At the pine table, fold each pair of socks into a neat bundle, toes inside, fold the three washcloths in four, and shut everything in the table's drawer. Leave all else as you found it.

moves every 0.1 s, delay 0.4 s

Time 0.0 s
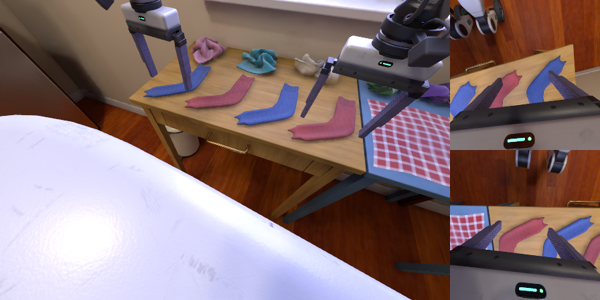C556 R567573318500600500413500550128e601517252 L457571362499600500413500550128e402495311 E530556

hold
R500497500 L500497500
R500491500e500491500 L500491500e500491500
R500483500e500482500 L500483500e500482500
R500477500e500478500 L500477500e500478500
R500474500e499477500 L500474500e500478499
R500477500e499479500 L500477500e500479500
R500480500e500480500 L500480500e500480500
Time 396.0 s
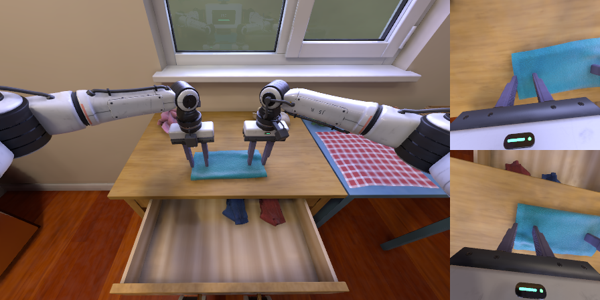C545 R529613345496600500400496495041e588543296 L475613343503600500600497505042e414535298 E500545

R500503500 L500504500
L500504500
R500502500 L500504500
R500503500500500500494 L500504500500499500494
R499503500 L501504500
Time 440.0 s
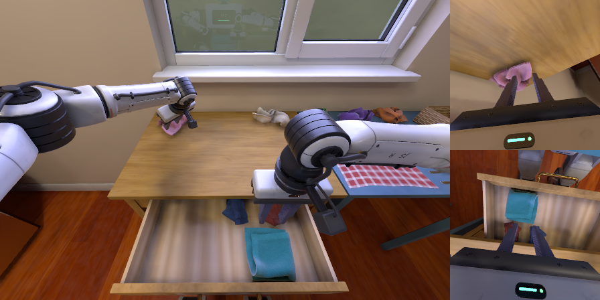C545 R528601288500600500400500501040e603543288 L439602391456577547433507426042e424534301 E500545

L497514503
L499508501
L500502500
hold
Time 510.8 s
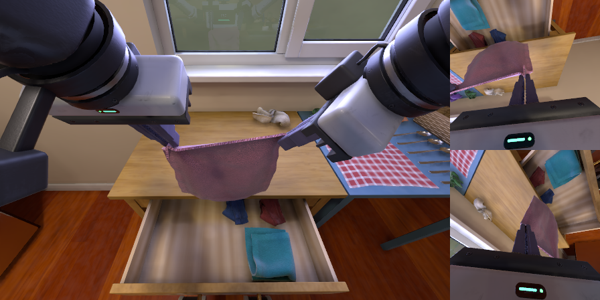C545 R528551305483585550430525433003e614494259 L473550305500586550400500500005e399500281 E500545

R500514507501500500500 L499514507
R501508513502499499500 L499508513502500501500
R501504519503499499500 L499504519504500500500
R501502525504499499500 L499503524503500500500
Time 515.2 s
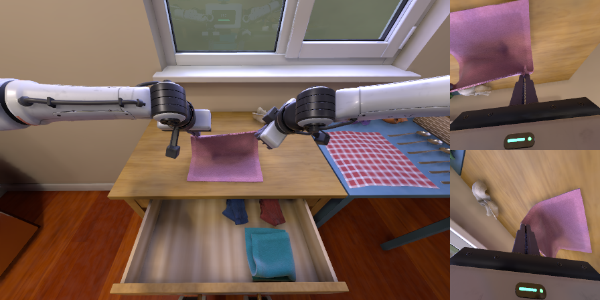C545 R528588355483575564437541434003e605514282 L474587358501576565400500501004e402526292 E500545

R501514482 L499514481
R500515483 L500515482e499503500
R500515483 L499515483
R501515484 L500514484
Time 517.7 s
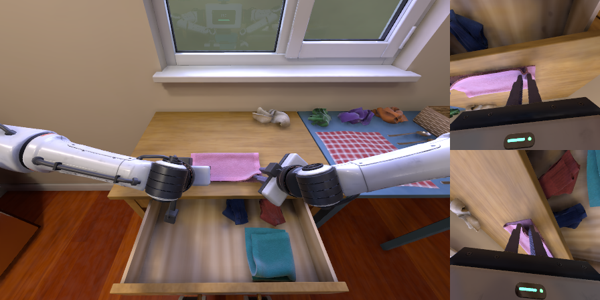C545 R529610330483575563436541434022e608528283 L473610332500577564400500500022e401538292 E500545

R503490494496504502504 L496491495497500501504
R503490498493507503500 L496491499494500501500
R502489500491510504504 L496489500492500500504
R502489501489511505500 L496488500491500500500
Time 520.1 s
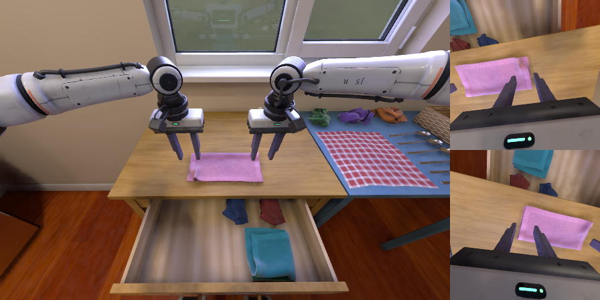C545 R530597338497600504400497494048e593518291 L469597339503600505400503501048e404528294 E500545

hold
hold
hold
R496506501501500501500 L503506501
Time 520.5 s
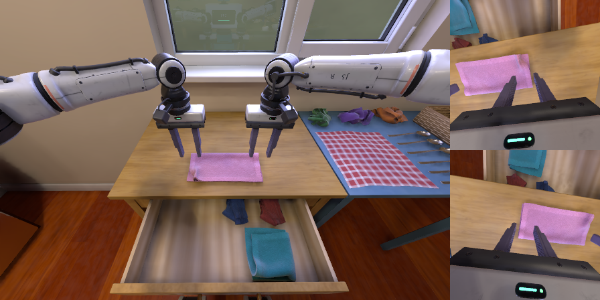C545 R529597341497600499400497500048e588519294 L470597341503600499400503501048e408529295 E500545

R492512502 L507512501500500499500
R491517501500500501500 L508517501
R492519502 L507520501501500499500
R495521502 L506521500501500498500
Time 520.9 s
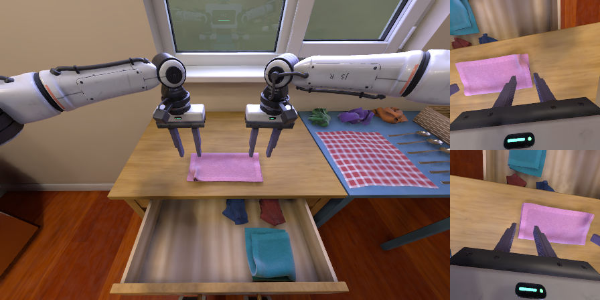C545 R528597341497600500400497500048e588519294 L470597342503600500400503501048e409529296 E500545

R497521501500500501500 L503521500
R498519500 L500519500e500506500
R500516500 L500515500
R500509500 L500508500
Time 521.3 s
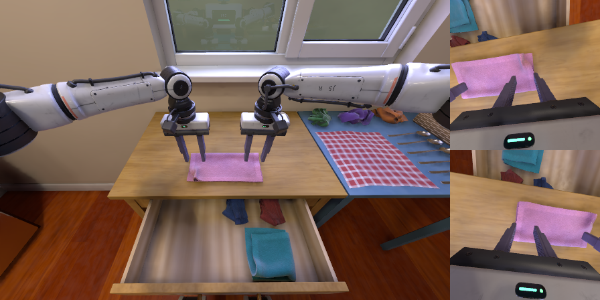C545 R525605342495600500400495500048e586523296 L473605342504600500400504501048e410533297 E500545

L500503500
hold
hold
R500500500 L500501500
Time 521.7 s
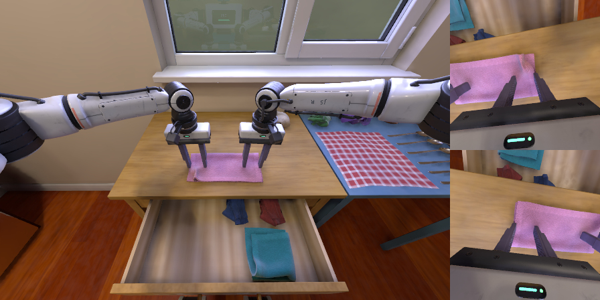C545 R524613342495600500400495500048e585527297 L473613342505600500400505501048e410537297 E500545

R500502500 L500503500
R500503500 L500504500
R500503500 L500505500
R500503500 L500505500
R500503500
R499503500500500500490 L501505500500500500490
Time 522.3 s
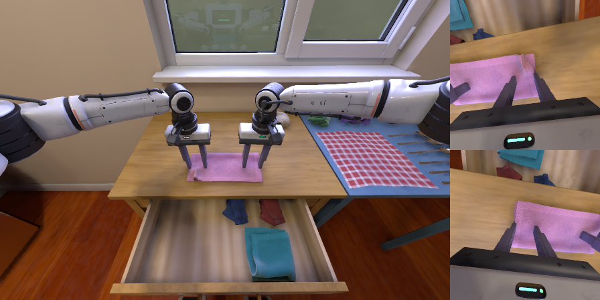C545 R524613342495600500400495500048e585528297 L473614342505600500400505501048e410537297 E500545

R498503500 L503504500
R496503500500500500490 L504504500500500500490
R495504500 L505504500
R495504500500500501490 L505504500
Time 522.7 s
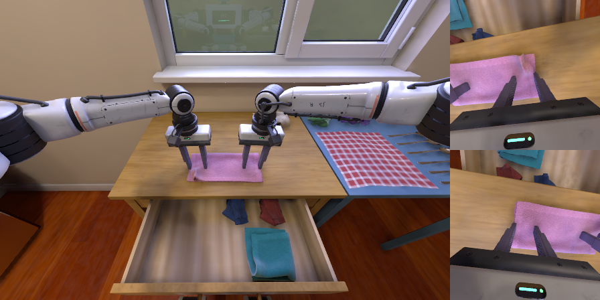C545 R524614342495600500400495500048e585528297 L473614342505600500400505501048e411538297 E500545

R495504500500500501490 L505504499499500499490
R495504500500500500490 L505504499499500499490
R495504499 L505505499500500499490
R495504499499500501500 L506505500
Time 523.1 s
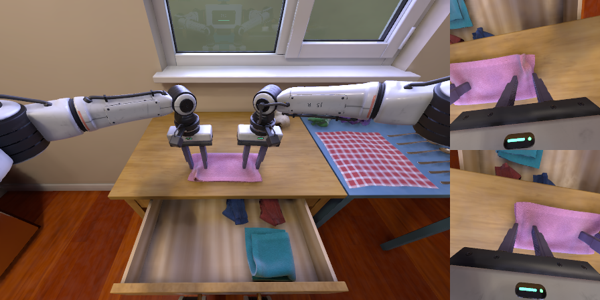C545 R523614342495600501400495500038e584528297 L475614342504600501400504500038e412538298 E500545

R495504500499500501490 L506504500
R496504500499500500490 L504505500499500500490
R497504499500500500490 L502505499499500500490
L501505499499500500490
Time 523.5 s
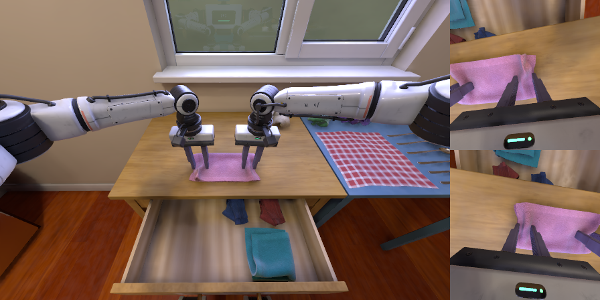C545 R521614342495600501400495501028e583528298 L476615342505600501400505500037e413538298 E500545

R500504500499500501490 L501505499500500499490
R500505500499500501490 L501504500500500499490
R500504500499500500490 L501505500499500500490
L501505500499500500491
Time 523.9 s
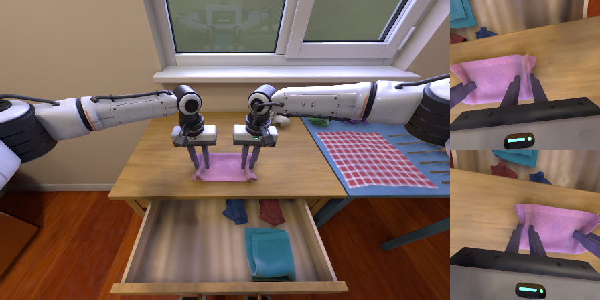C545 R520614342495600501400495501019e582528298 L478615342505600501400505500025e414538298 E500545

L499505500499500500494
R500505499500500500494 L499505500500500500494
R500505499500500500494 L499505500500500500494
R501504499500500500494
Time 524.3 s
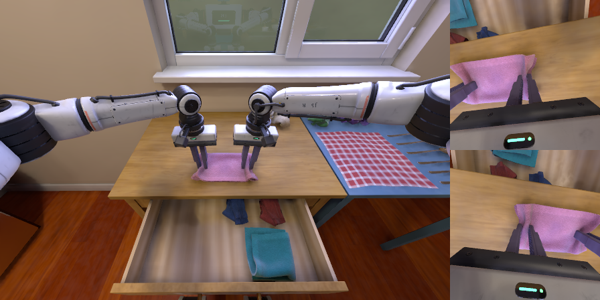C545 R520614342494600501400494501019e582529298 L478615342505600501400505500013e414538298 E500545

L499505500499500500495
R501505500499500499495 L499505500499500501495
R501505500499500499495 L499505499500500501495
R501504499499500500495
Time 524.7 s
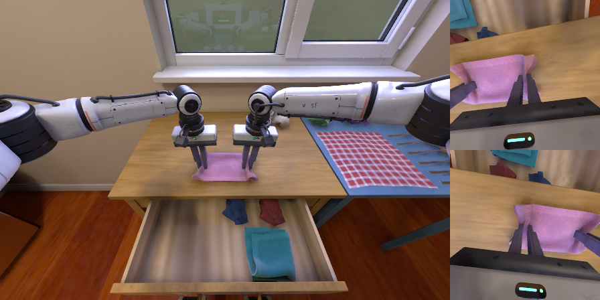C545 R519615342494600501400494501012e582529298 L478615342506600501400506500011e414538298 E500545

hold
hold
hold
hold
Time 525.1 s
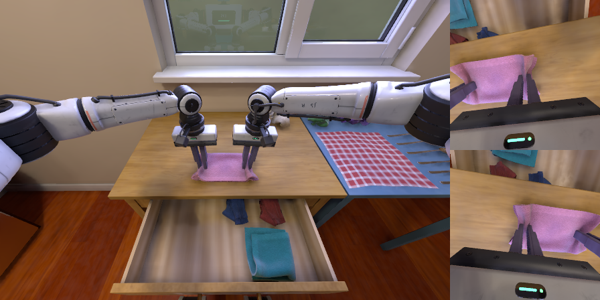C545 R519615342494600501400494501010e581529298 L478615342505600501400505501010e414538298 E500545

hold
R501498499499499502500 L499498499499500498500
R500491499499499504500 L500491499499500496500
R499485499499500505500 L501486500499499494500
R497482499500500506500 L502483499499500494500
R497482499500500506500 L502482498500500493500
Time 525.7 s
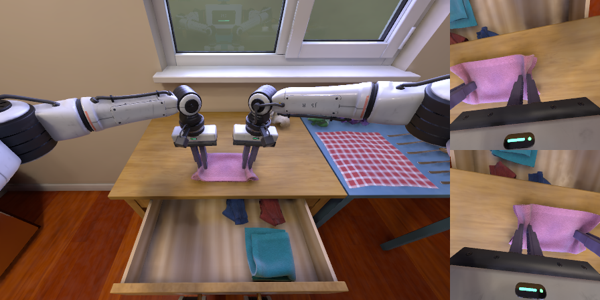C545 R519614342494600501400494501010e582529298 L478614342506600501400506501010e414538298 E500545

R497483498499500507500 L502482498500500493500
R497484497499499508500 L501483498499500493500
R497485496500499507500 L502485497499500492500
R496487494500500505500 L500487495499500494500
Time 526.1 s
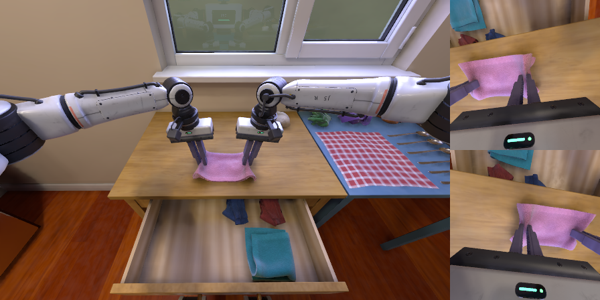C545 R519608341485599500401485500010e586527296 L479608341514599500401514500009e410537297 E500545

R495489492 L498488492500500496500
R493490488 L496488488500500497500
R491490483 L493488482499500497500
R489491478 L491489478499500497500e480494487
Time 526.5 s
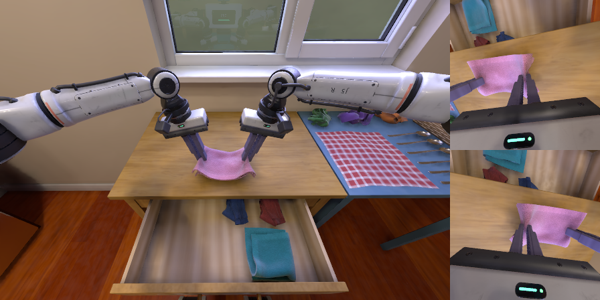C545 R517601340475597500403475500010e592527294 L479601340525597499403525500009e404537294 E500545

R488492476e500490498 L489491476500500498500
R487493474 L487492474500500498500
R485494474 L487494474499501497500
R485498475 L487498475499501497500
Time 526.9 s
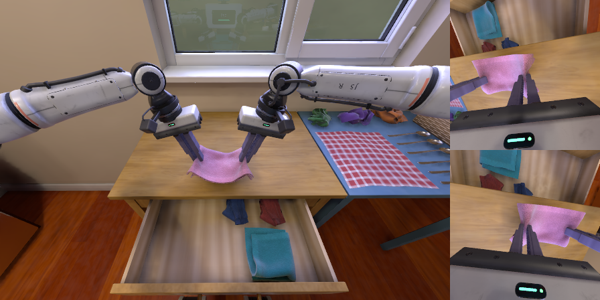C545 R514596334475597500403475500010e593524293 L477595334530595499405530500009e398536291 E500545

R485499477 L487499477499500498500
R484501477499500499500 L486499476499500498500
R483501477 L484500476
R483502476 L483500477500500499500
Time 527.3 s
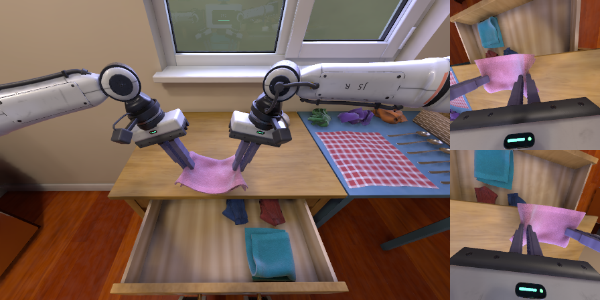C545 R508593322475597500403475500010e593520292 L471592323533594499406533500009e388534283 E500545

R482502476500499499500 L483500477500500498500
R482502477e482491504 L483500476
R481503477500500499500e481491504 L482500477499500499500
R481504477 L483500478499500498500
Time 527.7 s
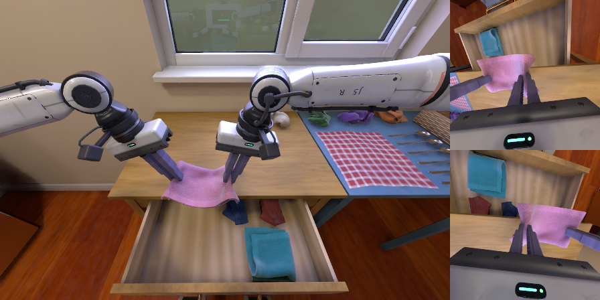C545 R501594312476597499403476500010e590518293 L465592312536593499407536500009e379535274 E500545

R482503480500500499500 L485500480
R489502488 L490500488
L497500496
R500500500
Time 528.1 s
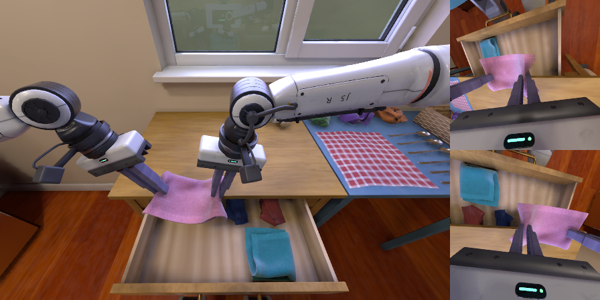C545 R492595302478598499402478500010e582515295 L457592302538593499407538500009e371536262 E500545

hold
L499500500
hold
R497501497 L497500497500500499500
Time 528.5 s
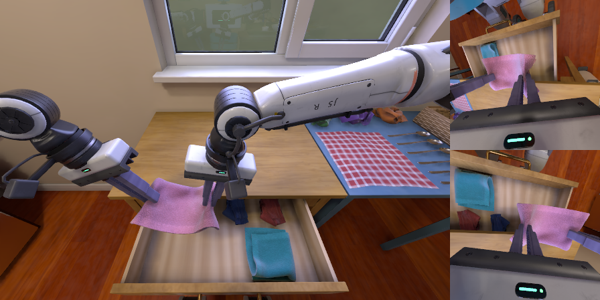C545 R489596297479598500402479500010e576514296 L454592297539592499408539500009e367536254 E500545

R490503489 L491500489
R484505483500500499500 L487501484500500498500
R482506483500500498500 L487502483500500498500
R483508485500500498500 L487503484500501498500
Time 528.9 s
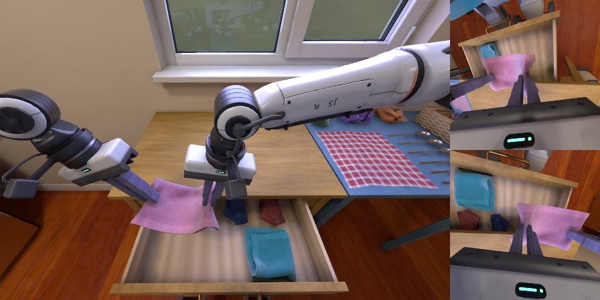C545 R488596297479598499402479500010e576514296 L453592297539592499408539500009e367536254 E500545

R484513485 L488506485
R484517485500500499500 L489510485499500498500
R484520486500500498500 L489513486
R484522487500500498500 L489515487500500498500
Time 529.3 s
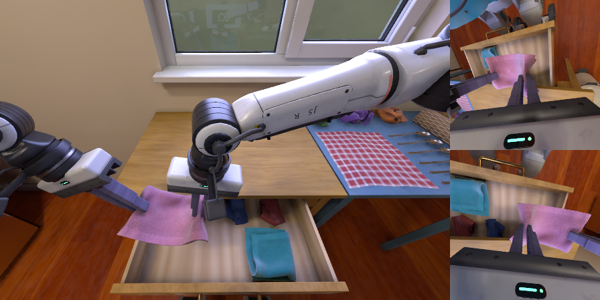C545 R482598291481598499402481500010e569514298 L448593291541591499409541500009e364536245 E500545

R486523489500500499500 L491516489
R488523491500500499500 L493516491500500498500
R489523493500500499500e479509499 L494516493500500498500
R491522496500500498500 L495515496
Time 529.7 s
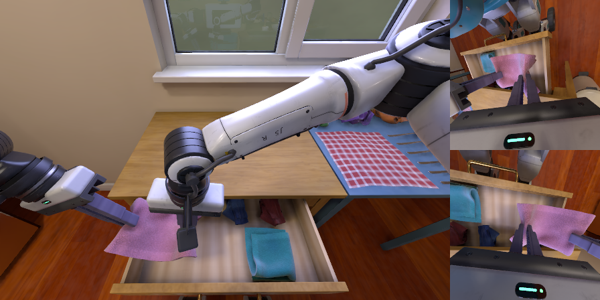C545 R474606284484599499401484500010e557516299 L443597284544590499410544500009e361537233 E500545

R493521498500500498500 L497514498500500499500
R495521500500500498500 L499514500
R496521500500500498500 L499513501
R496521500500499498500 L499513500
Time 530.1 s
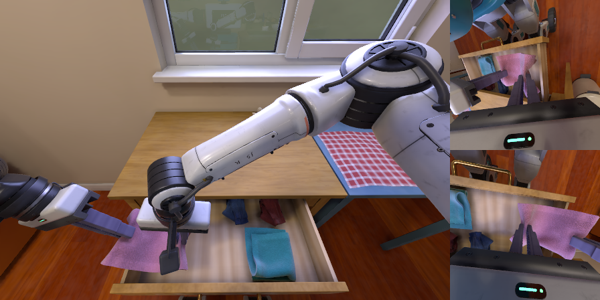C545 R469616281486599499401486500010e547521299 L440604281546589499411546500009e361536225 E500545

R496521500501500498500 L499512500
R497519500501500498500 L499512500
R498518500500500498500 L500513500
R498517501500500498500 L500513500
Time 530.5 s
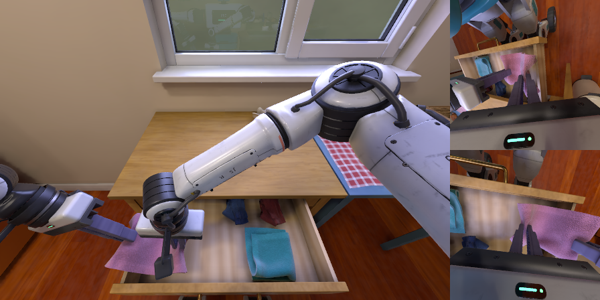C545 R467626280489599499401489500010e541526299 L439610280547588499412547500009e361536224 E500545

R499516500e496519500 L500512500
R500514500500500499500e500522500 L501512500
R500512500500500498500e498519499 L503513500
R500509500e499514499 L503510500
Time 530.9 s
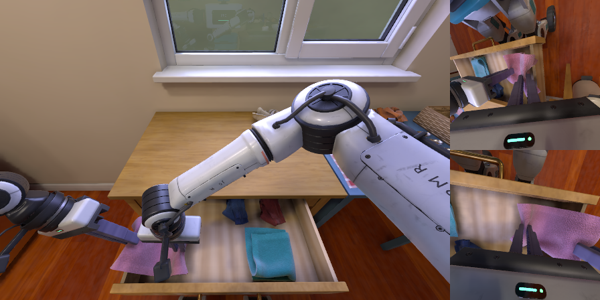C545 R465634280492600499400492500010e536532298 L439616281547588499412547500009e361537226 E500545

Re499506499 L501505500
hold
L500500500
hold
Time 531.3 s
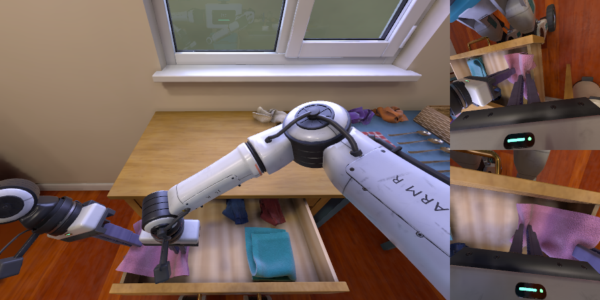C545 R465640280495600499400495500010e535539298 L440621280547588499412547500009e361538228 E500545

R500500500
R501500500500500500507
hold
R502499500500500500513
R504498500
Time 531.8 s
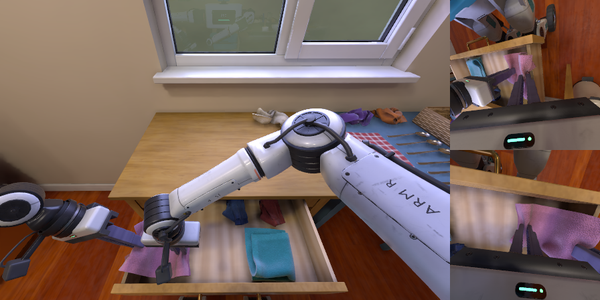C545 R465642280495600499400495500010e535542297 L440623280547588499412547500009e361538229 E500545

R506496501500501500516
R508494501
R510488500501500501507
R513479500
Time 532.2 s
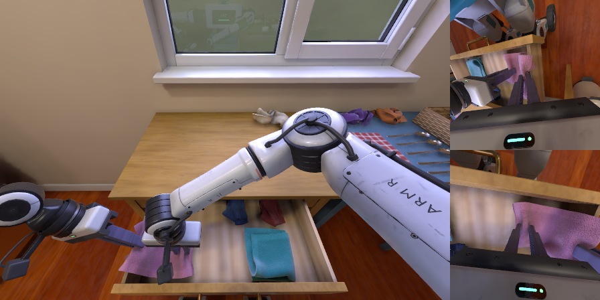C545 R466642280495600499400495500023e535542298 L440623280547588499412547500009e361538229 E500545

R516472500500500501500
R519470501
R522469503
R524468505499500500500
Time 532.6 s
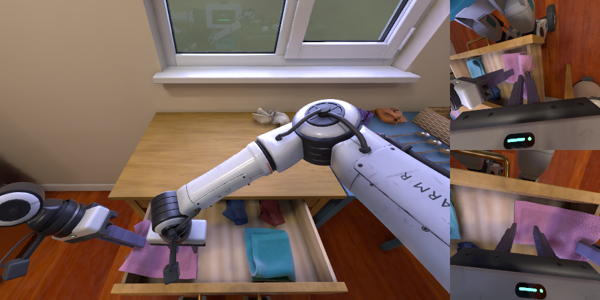C545 R470637280494600500400494500046e539539299 L440623280547588499412547500009e361538229 E500545

R527467507500500501500
R529468508
R530470510
R530473513502500499500
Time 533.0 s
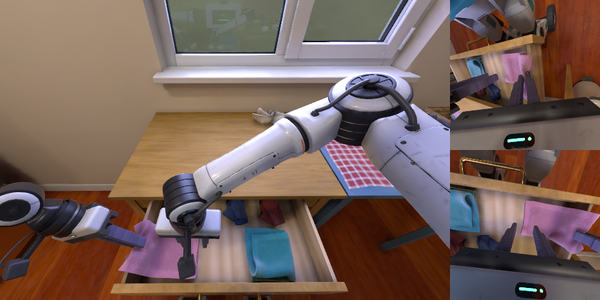C545 R479623281493600500400493500046e549530301 L440623280547588499412547500009e361538229 E500545

R532477517504500499500
R534479523506500499500e536481488
R535479528508500499500
R535480533509500499500
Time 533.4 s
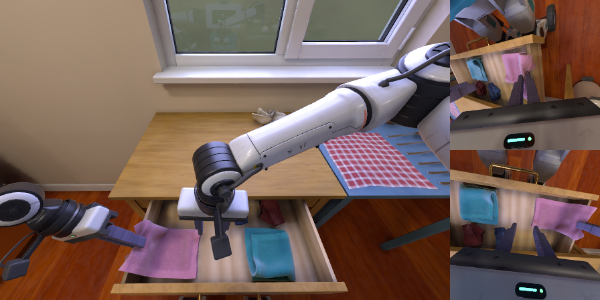C545 R492609286491600501400491500046e566521300 L440623280547588499412547500009e361538229 E500545

R536482538509500498500
R535483542509500498500
R534484544509501499500
R532487544509501499500
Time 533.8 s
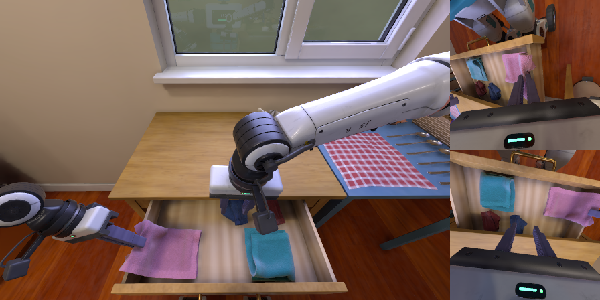C545 R507600296492599512400492499046e582514294 L440624280547588499412547500009e361539229 E500545

R529489544509500498500e519499487
R526491543509500498500e514499489
R523492542510501499500e510501492
R521494541511501499500
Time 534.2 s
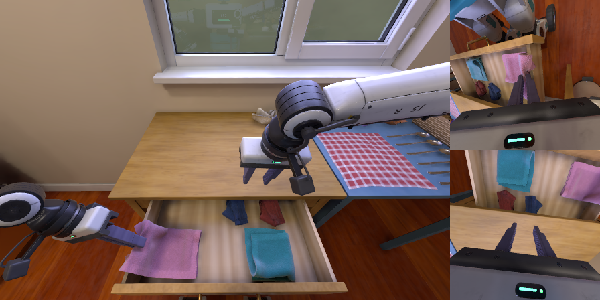C545 R522593315493597525400493499046e598512287 L440624280547588499412547500009e361539229 E500545

R519494540511501498500
R518495540510501498500
R516495539510501499500
R515496538509501499500
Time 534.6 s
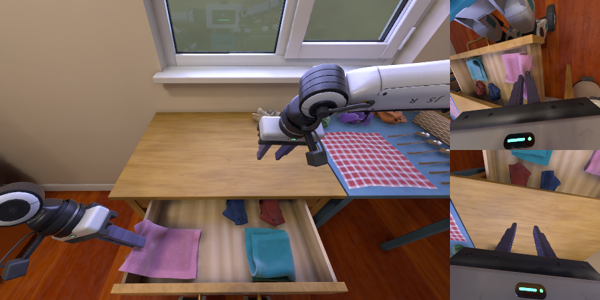C545 R533589334495592538400495499046e605512282 L440623280547588499412547500009e361539229 E500545

R513496536509501499500
R511496534508500499500
R509497531507500499500
R508498528507501499500e496502504
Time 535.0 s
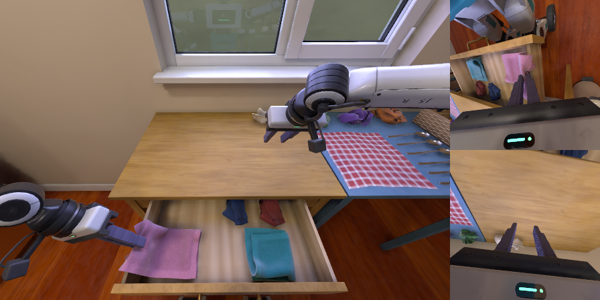C545 R541586351498586552400498499046e607514281 L440623280547588499412547500009e361538229 E500545

R506498524506501499500e495500504
R505498521505500500500
R504499517504500500500
R503500512503500500500
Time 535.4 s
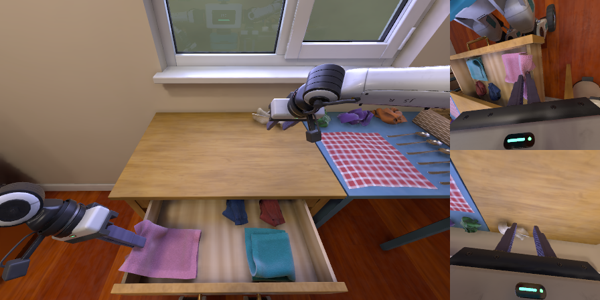C545 R546585366499579561400499500046e607517282 L440623280547588499412547500009e361538229 E500545

R501499507
R500499503501500500500
R500500501
hold
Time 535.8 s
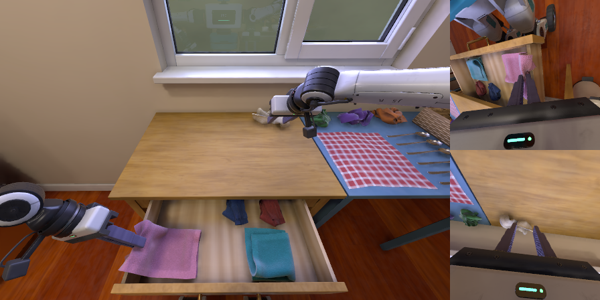C545 R548585374500575566400500500046e605518283 L440623280547588499412547500009e361538229 E500545

hold
L502500500500500502500
L505499500500500505500
L506498500500500506500
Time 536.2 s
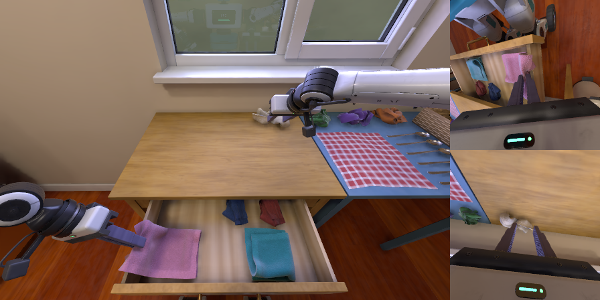C545 R548584376500574567400500500046e605518284 L440623280547588499412547500009e361538229 E500545

L506498499501500507500
L507499499501500508500
L508500500500500508500
L508500500500500509500
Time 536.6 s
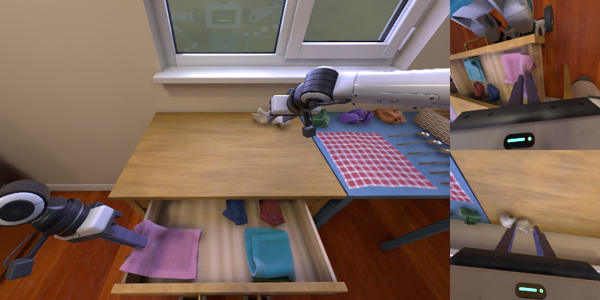C545 R548585376500574567400500500046e605518284 L441623280542591499409542500009e361539231 E500545

L508500500500500510500
L509500499501500510500
L509501499501501511500
L509502499500501511500
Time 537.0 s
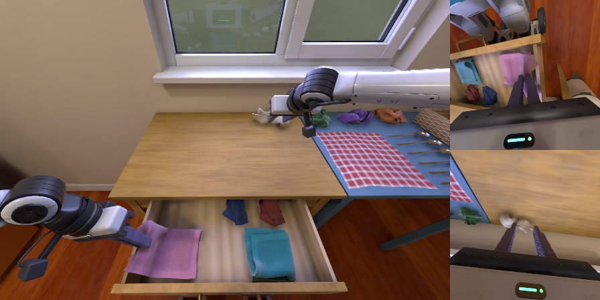C545 R549584376500574567400500500046e605518284 L444623280531595499405531500009e362541238 E500545

L509503499500501511500
L510504499500500512500
L510504499500500512500
L510505500500501511500
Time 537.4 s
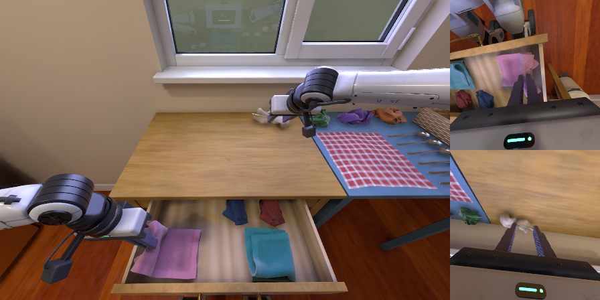C545 R548584376500574567400500500046e605518284 L448623280516599501401516501009e367545253 E500545

L510507500500501511500
L509508499500501512500e537507534
L509507499500500511500
L509508500500500511500
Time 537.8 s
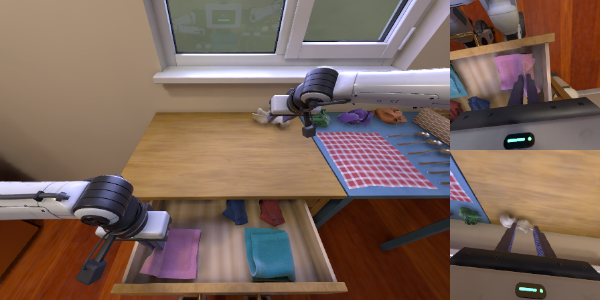C545 R548584376500574567400500500046e605518284 L453625280498600500400498501009e378550271 E500545

L509510500500500511500
L509511500500500510500
L508511500500500509500e534503515
L508510500500500508500e534495515
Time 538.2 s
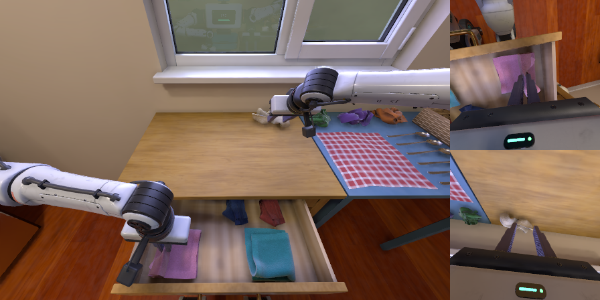C545 R548585376500574567400500500046e605518284 L457628280481598501402481502009e393553285 E500545

L508509500500500508500e533493514
L508509500500500507500e530496510
L508509500500500506500e527498507
L507508500500500505500e524499505
